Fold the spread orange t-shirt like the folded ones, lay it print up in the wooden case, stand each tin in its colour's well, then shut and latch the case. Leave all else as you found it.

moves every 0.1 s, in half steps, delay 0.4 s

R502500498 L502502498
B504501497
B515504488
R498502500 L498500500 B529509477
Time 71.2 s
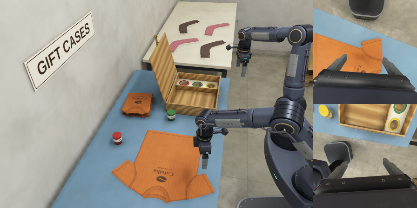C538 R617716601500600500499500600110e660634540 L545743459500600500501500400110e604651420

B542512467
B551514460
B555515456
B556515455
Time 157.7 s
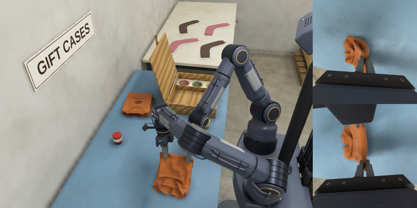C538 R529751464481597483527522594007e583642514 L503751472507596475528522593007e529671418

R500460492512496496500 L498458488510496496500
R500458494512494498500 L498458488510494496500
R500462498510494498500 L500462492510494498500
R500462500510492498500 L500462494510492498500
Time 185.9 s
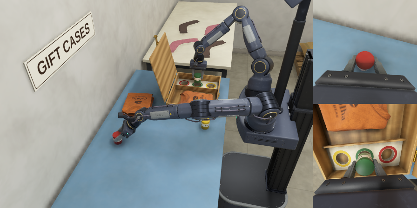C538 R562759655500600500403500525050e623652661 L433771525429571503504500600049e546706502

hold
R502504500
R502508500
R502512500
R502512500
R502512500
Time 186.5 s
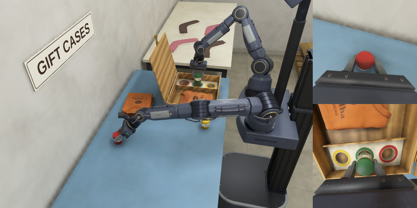C538 R562759655500600500403500525050e623652661 L433771525429571503504500600049e546706502

R502510500
R502512500
R500512500
R500512498
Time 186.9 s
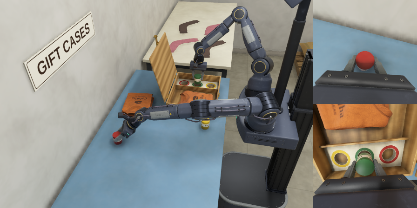C538 R562762655500600500403500525050e621653661 L433771525429571503504500600049e546706502

R502512498
R502512500
R502510500
R502510500
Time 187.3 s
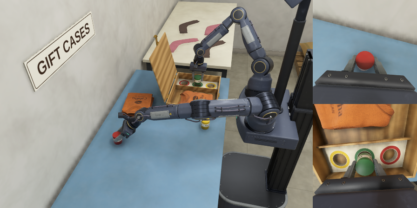C538 R562764655500600500403500525050e620654662 L433771525429571503504500600049e546706502

R502512500
R502512500
R502512500
R502512500
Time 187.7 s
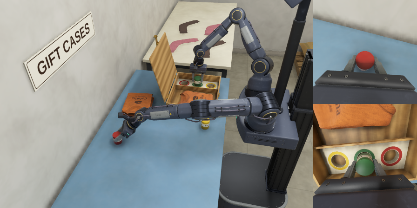C538 R562766655500600500403500525050e619655662 L433771525429571503504500600049e546706502

R500512500
R500512498
R502510498
R502500500
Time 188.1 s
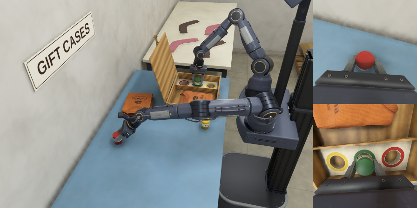C538 R562769655500600500403500525050e618656663 L433771525429571503504500600049e546706502

hold
hold
hold
hold
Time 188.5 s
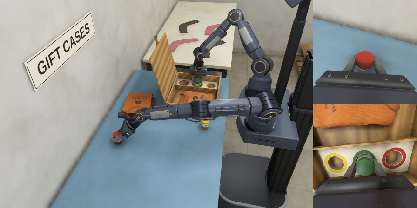C538 R562771655500600500403500525050e617657663 L433771525429571503504500600049e546706502

hold
R502502498500500500514
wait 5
R502500500
R502492500
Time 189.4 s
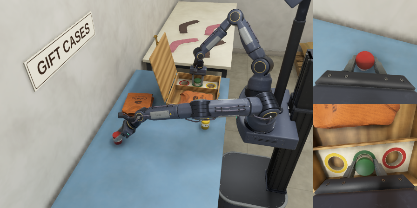C538 R562771655500600500403500525064e617657663 L433771525429571503504500600049e546706502

R502482500
R500476500
R500476500500498500500
R502476498
R502476498
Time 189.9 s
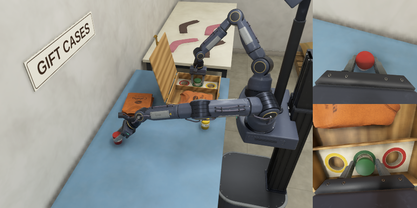C538 R562769655500600500403500525064e618656663 L433771525429571503504500600049e546706502

R502476498
R500478500
R500486500
R502494500
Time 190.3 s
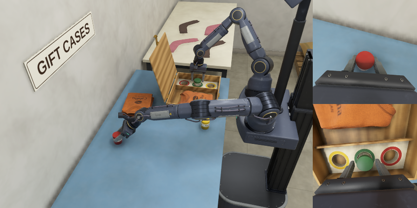C538 R562764655500600500403500524064e621653662 L433771525429571503504500600049e546706502

hold
hold
R502492486
R502482472500500500503
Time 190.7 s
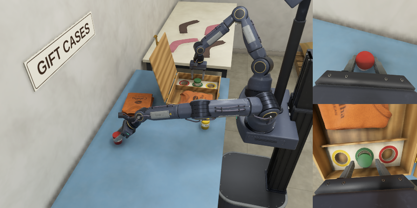C538 R562760655500600500403500524064e622652661 L433771525429571503504500600049e546706502

R505472456
R505470444
R503478432
R503490424
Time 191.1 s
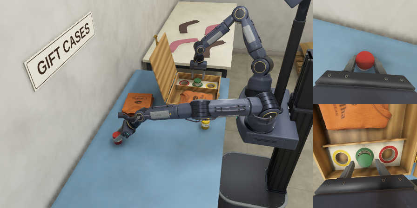C538 R562759654500600500403500524064e623652660 L433771525429571503504500600049e546706502

R505498418
R503502416
R503502414
R501502414
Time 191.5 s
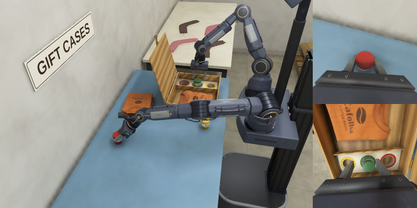C538 R562753640500600500403500524067e623648655 L433771525429571503504500600049e546706502

R503502412
R503500412
R501500410
R501502412500502500503
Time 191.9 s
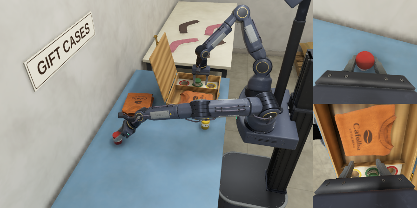C538 R563753622500600500403500524067e617647649 L433771525429571503504500600049e546706502

R501502410
R501500410
R501500412
R501502414
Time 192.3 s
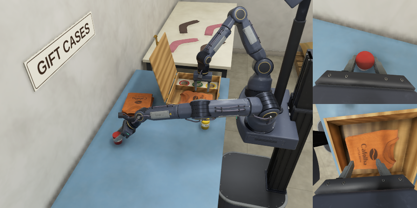C538 R563753603500600500403500524067e610647640 L433771525429571503504500600049e546706502

R501502416
R501504416
R501514418
R501524422e465524447
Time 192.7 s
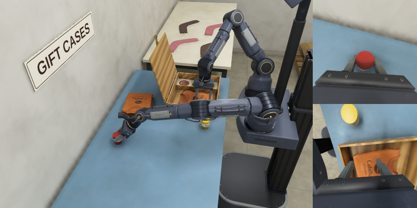C538 R563753586500600501403500525070e605648632 L433771525429571503504500600049e546706502

R501528426
R499530434
R501524450
R501518464
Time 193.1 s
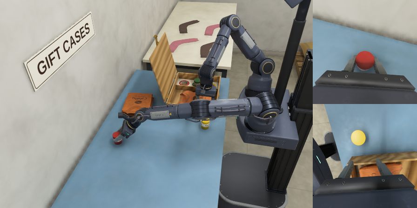C538 R563755565500600501403500525070e596652617 L433771525429571503504500600049e546706502

R500510482
hold
hold
hold
